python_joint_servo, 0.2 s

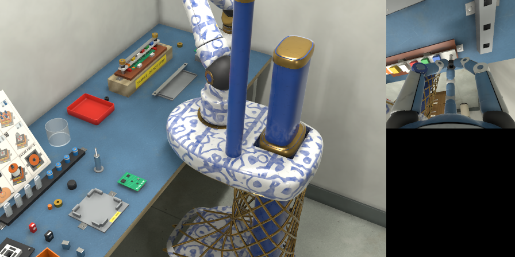R joints 29 47 -51 110 51 49 27, 229 -402 101, 2 1 -100, -71 -70 -2, 12, tips 0 -14 146, 14 7 146, -11 6 146. Torso joints 579. Base. Camera -530 1265 1275, 37 -67 -64, -87 -48 0
arm.servo_j([0.505, 0.824, -0.893, 1.928, 0.897, 0.853, 0.464])
arm.gripper.move(0.012)
arm.move_thumb(0.000, -0.014, 0.146)
arm.move_index(0.014, 0.007, 0.146)
arm.move_middle(-0.011, 0.006, 0.146)
torso.move(0.579)
base.move(0.000, 0.000, 0.000)

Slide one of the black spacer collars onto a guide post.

arm.servo_j([0.510, 0.828, -0.888, 1.930, 0.903, 0.847, 0.459])
arm.gripper.move(0.000)
arm.move_thumb(0.000, -0.006, 0.142)
arm.move_index(0.003, 0.001, 0.140)
arm.move_middle(-0.002, 0.002, 0.141)
